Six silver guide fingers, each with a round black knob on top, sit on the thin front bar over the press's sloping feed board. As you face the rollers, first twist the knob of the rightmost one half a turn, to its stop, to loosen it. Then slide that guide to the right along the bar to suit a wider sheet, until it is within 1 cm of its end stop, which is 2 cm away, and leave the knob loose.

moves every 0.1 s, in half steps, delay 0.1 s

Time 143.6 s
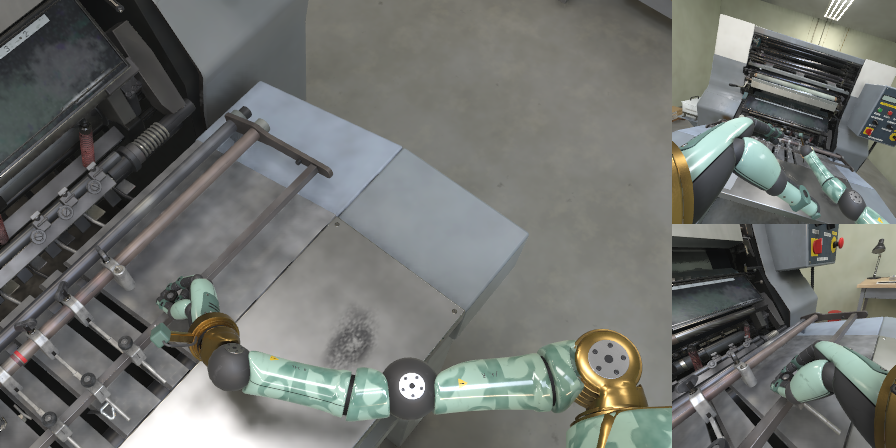C562 R448779367426564520531507595000t515538603i514549604m506535562e526753331 L515705262516545588598506479080t513510603i518411604m503411605e563727201

R482512506
R481510504498496501500
R494498549498514504500e501490534
R488502537500508503500e499488548
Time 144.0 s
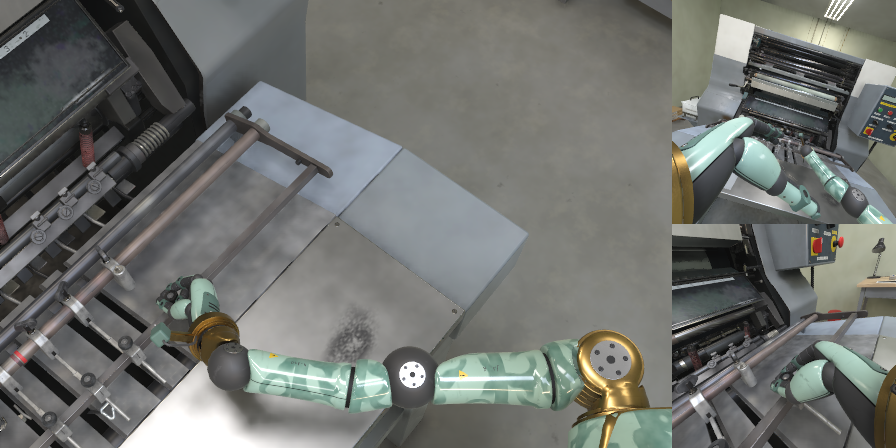C562 R448780367425564519531507595000t515538603i514548604m505535561e526753333 L515705262516545588598506479080t513510603i518411604m503411605e562727202

R475514494500488497500e500492530
R476514495m501504510e501494512
Rm501504510 L489502516
R477514500m501504510 L484506492
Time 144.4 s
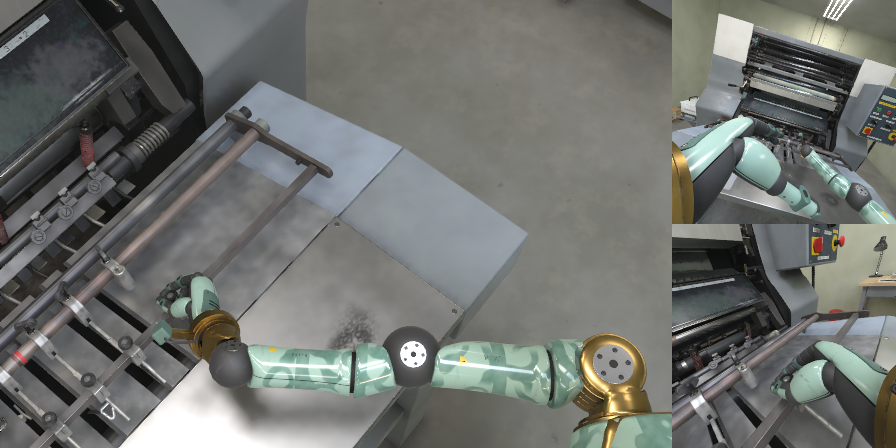C562 R448779368425563518530508595000t514536603i514546603m505536560e526751341 L515705264516546587598506479080t513510603i518411604m503411605e562726203

Rm500504510
R477512502500498500500 L488502497
R477512502m497503509
R476512501e500504483
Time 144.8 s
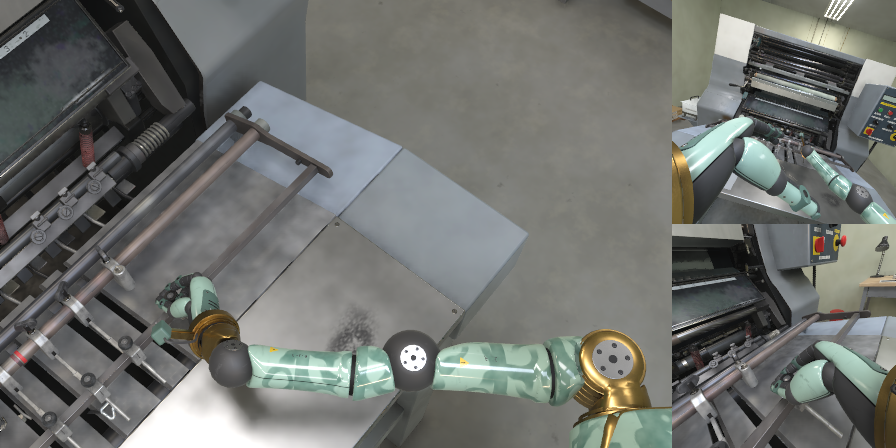C562 R448779368425564518530508595000t515537603i514546603m507538559e526752339 L514705263516545588598505479080t513510603i518411604m503411605e562727202

R473514500498496501500e500504483 L490502503
R470514497498494501500
R468514494497492500500
R465514494497490500500
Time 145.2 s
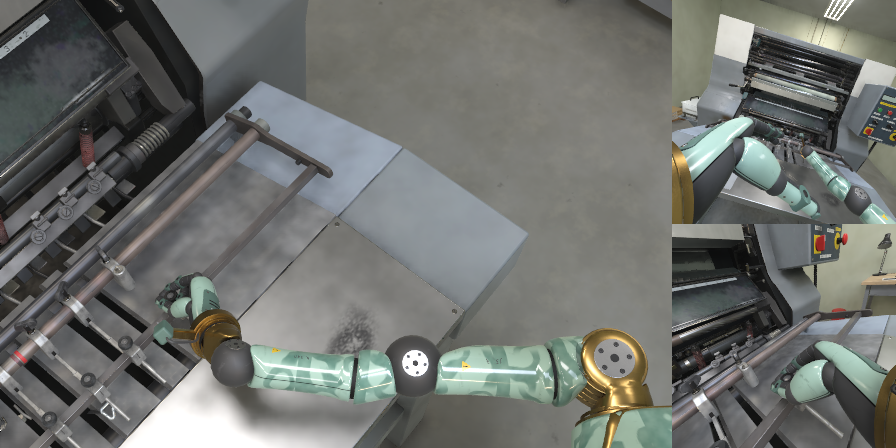C562 R448779368424563517528509596000t515538603i514546603m504539559e526753337 L515705263516546588598506479080t513510603i518411604m503411605e562727202

R462514493498488501500e501508464
R464514492498488501500e503510440
R464514492497488500500e505504454
R464514492497486500500e505500464
